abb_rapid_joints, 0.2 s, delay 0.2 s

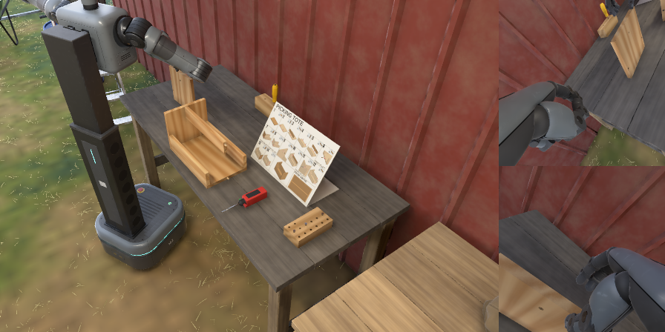R joints 26 50 -65 134 6 -99 97, 435 -116 1042, 1 0 -100, 93 -36 1, 46, tips 17 16 123, 26 78 124, 6 78 125, -15 78 121. L joints 25 100 -42 115 119 -40 -45, 482 351 1083, -1 0 -100, -57 82 1, 0, tips 35 -77 95, 29 -110 121, 6 -40 65, -13 -37 59. Torso joints 837. Base. Camera -1083 -1436 2048, 65 39 -66, 50 -86 -1
T_ROB_R: MoveAbsJ [25.9,50.0,-65.3,133.7,5.5,-98.5,97.3], vmax, fine, tool0;
T_ROB_R: g_MoveTo 46.0;
T_ROB_R: Set_thumb [16.6,15.6,123.5];
T_ROB_R: Set_index [26.4,78.0,124.2];
T_ROB_R: Set_middle [5.6,78.2,124.7];
T_ROB_R: Set_ring [-15.4,78.2,120.8];
T_ROB_L: MoveAbsJ [24.9,99.6,-42.5,115.0,119.5,-39.5,-45.4], vmax, fine, tool0;
T_ROB_L: g_MoveTo 0.0;
T_ROB_L: Set_thumb [34.9,-77.1,94.5];
T_ROB_L: Set_index [29.5,-109.8,120.9];
T_ROB_L: Set_middle [5.6,-39.8,65.0];
T_ROB_L: Set_ring [-13.0,-37.1,59.3];
Set_torso [836.6];
Set_base [0.0,0.0,0.0];

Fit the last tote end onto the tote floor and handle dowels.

T_ROB_R: MoveAbsJ [23.4,49.7,-67.8,129.1,2.3,-93.0,98.1], vmax, fine, tool0;
T_ROB_R: g_MoveTo 46.1;
T_ROB_R: Set_thumb [16.7,15.3,123.5];
T_ROB_R: Set_index [26.2,78.2,124.3];
T_ROB_R: Set_middle [5.6,78.5,123.9];
T_ROB_R: Set_ring [-15.5,78.0,120.8];
T_ROB_L: MoveAbsJ [25.0,99.6,-42.5,115.0,119.4,-39.6,-45.4], vmax, fine, tool0;
T_ROB_L: Set_thumb [35.1,-77.4,94.1];
T_ROB_L: Set_index [29.2,-109.9,120.9];
T_ROB_L: Set_middle [5.6,-39.9,64.9];
T_ROB_L: Set_ring [-12.8,-36.9,59.5];
